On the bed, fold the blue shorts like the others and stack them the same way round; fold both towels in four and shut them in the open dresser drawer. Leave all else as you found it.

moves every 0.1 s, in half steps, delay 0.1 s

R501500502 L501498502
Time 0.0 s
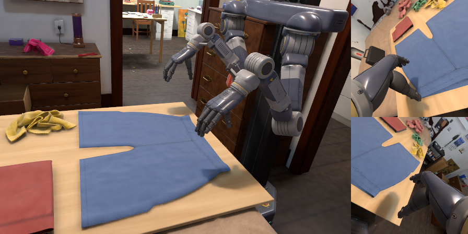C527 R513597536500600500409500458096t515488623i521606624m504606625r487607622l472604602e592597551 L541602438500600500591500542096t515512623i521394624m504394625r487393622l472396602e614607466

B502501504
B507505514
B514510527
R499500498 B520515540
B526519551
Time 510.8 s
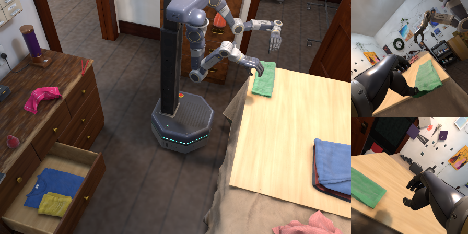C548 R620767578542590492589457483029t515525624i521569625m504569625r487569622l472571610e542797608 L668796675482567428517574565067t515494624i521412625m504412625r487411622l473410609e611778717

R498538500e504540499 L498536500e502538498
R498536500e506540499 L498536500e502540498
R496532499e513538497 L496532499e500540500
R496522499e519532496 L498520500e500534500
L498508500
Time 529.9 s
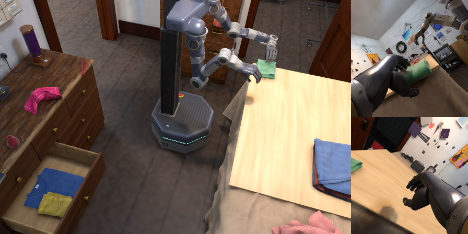C548 R619777578542591492589457483029t515525624i521569625m504569625r487569622l472571610e544808607 L665812665479558421514582556074t515498624i521408625m504409625r487408622l473410609e609789725

L494492489494500501500t500496500i500503500m500503500l499501500
L497488497t500495500i500502500m500502500r500503500
L498486502498500500500t500490500i500506500m500504500r500507500l500503500
L499484506t500499500i500501500m500501500r500505500l500500499e502496511
L499484506t500494500i500504500m500502500r500505500l499501499
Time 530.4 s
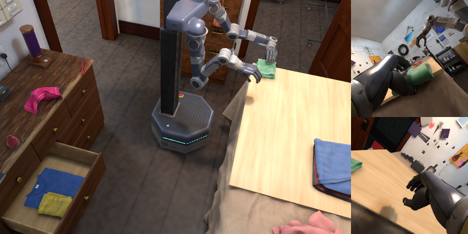C548 R619777578542591492589457483029t515525624i521569625m504569625r487569622l472571610e544808607 L664809662479553418513585552059t515488624i521415625m504413625r487415622l474417611e608790725

L499486504t499500500i500504500m500503500l499495498
L500488502t500499500m500505500l499496498
Lt500498500i500501500m500501500r500503500l499499498
Lt501490499i500504500m500502500r500504500l499502498
Lt500501500i500501500m500502500r500500499l500503499
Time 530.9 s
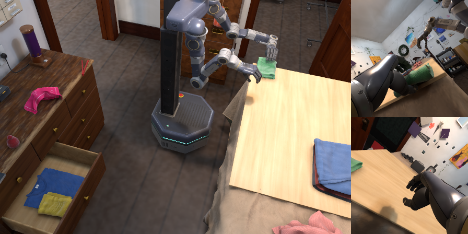C548 R619777578542591492589457483029t515525624i521569625m504569625r487569622l472571610e544808607 L664807663479553418513585552053t515486624i521418625m504416625r487419622l473418611e608790726

Ll499497499
hold
Lt500500501i500501500m500502500r500501500l499500500
L496498499t500496500i500502500m500501500r500506500l500506500
L497498497500498500500t500499500i500501500r500502500l500502500
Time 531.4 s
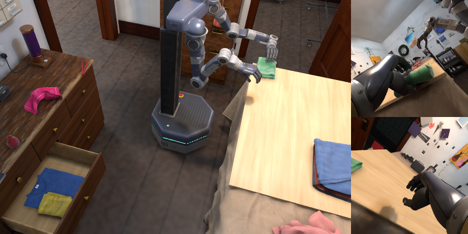C548 R620777578542591492589457483029t515525624i521569625m504569625r487569622l472571610e544808607 L664807663479553418513585552053t515487624i521420625m504419625r487419621l472417609e608790726

Lt500498500i500501500m500501500r500505500l500504500
L496498499t500492499i500505500m500503500l500503500
Lt500498500i500503500m500504500r500500501l500501500
Lt500493499i500504499r500502500l500503500
Lt500500501i500502500r500501500l500501500
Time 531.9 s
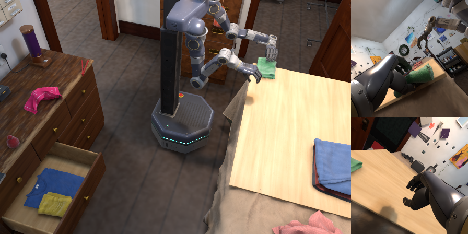C548 R619777578542591492589457483029t515525624i521569625m504569625r487569622l472571610e544808607 L664807663480553418513585552042t515481624i521424625m504423625r487424622l472423609e607791726

Lt500499500r500505500l500504500
Li500499500m500501500r500501500l500501500
L498500498i500500501m500502500r500503500l500502500
L497502497t500493499i500503500r500502500l500502500
L497504497t500496500i500505500m500505500r500503500l500503500
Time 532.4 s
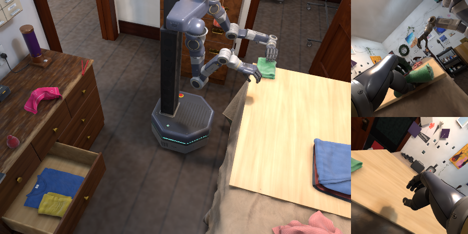C548 R619777578542591492589457483029t515525624i521569625m504569625r487569622l472571610e544808607 L664807662479553418513585552039t515479624i521425626m504425625r487428622l472426609e607791725

L498504498t500496500i500507499m500505500r500504500l500504500
L498504498t500497501i500505500m500505500l500504500
Lt500497500i500505500m500505500r500504500l500504500
L498502500t500496500i500504500m500505500r500504500l500504500
L498504502t500495500i500505500m500505500r500504500l500504500
